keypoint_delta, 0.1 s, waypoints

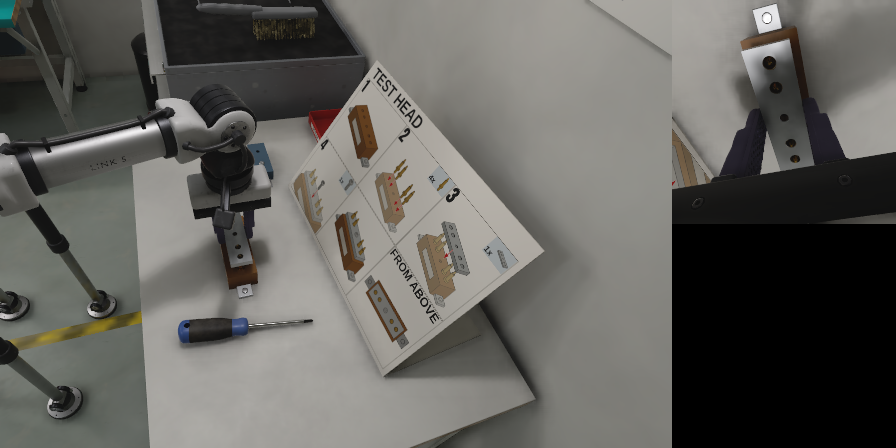R -96 545 414, 1 100 -1, -94 1 -33, 34. Camera 617, 10 77 63, 99 -13 0

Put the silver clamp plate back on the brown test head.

R499514499470501491534501513
